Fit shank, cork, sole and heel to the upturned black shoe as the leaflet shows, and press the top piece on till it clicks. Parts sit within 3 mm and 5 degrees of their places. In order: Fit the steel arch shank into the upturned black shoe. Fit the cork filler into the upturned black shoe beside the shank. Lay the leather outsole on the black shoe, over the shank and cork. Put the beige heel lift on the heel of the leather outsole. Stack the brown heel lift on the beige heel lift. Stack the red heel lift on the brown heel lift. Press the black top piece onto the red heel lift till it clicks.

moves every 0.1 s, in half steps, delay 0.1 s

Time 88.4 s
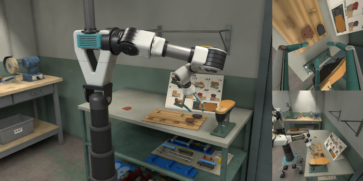C516 R591645642536587533592461503078t500454700i539522700m461523700e583549537

R454552558481492525500
R464540545487494516500
R475530527492496510500
R485516513
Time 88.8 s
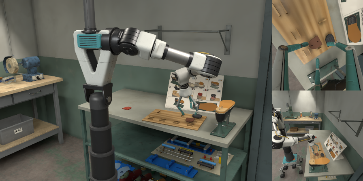C516 R584654650525593526596472510078t500454700i539522700m461523700e582557549

R492506504
hold
hold
hold
R502502502496500506500t500503500i497499500m503499500
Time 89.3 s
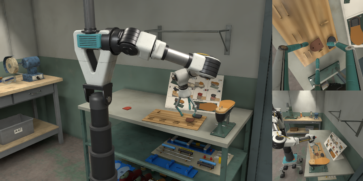C516 R583655651524594525596473510078t500454700i539523700m461523700e582557550

R506510506488500512500i496498500m504498500
R512516510479500519500t500507499i491495499m509495499
R511520514475500525500t500501500i499500500m501499500
R513522515473500529500t500501500i501500500m499500500
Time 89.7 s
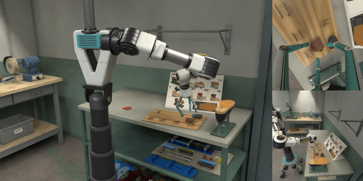C516 R585657651517597518597481512065t500460699i533519699m467519699e581560556

R509526514473500529500
R508528512479500523500
R506532510485500515500
R504528506
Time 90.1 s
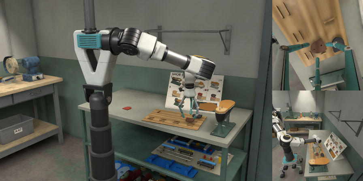C516 R586663653501600503599499514069t500459699i536520699m464520699e579564566

R500522502
R498512500
hold
hold
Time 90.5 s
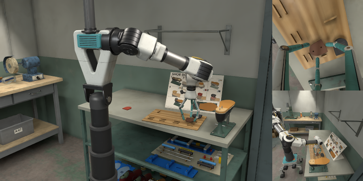C516 R586667653499600501599501514069t500459699i536520699m464520699e578565568

Rt500503500i497499500m503499500
Rt500505500i496498500m504498500
Rt500505500i496498500m504498500
Rt500505500i496498500m504497500
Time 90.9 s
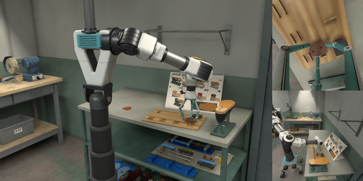C516 R586667653499600501599501514062t500464699i532519700m468519700e578565568

Rt500505500i496498500m504497500
Rt500505500i496497500m504497500
Rt500501500i499499500m501499500
Rt500504499i493496498m508496498
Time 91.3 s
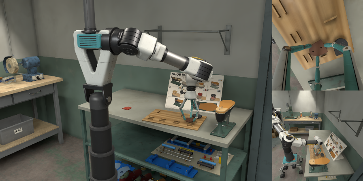C516 R586667653499600501599501514055t500468699i530517700m470517700e578565568

Rt500506499i491495498m510495498
Rt500507499i490495498m510495498
R498498498t500507499i492496499m508495499
R498494498t500507498i490494498m508495498
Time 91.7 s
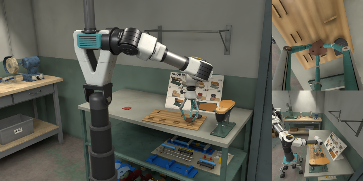C516 R586666653499600501599501514048t500470699i527516699m475515699e578565568

R498486498t500508498i489493498m510494498
R498474500t500510498i488492497m511493497
R498466500i486492496m513492496
R498472500t500511497i485491496m514492496
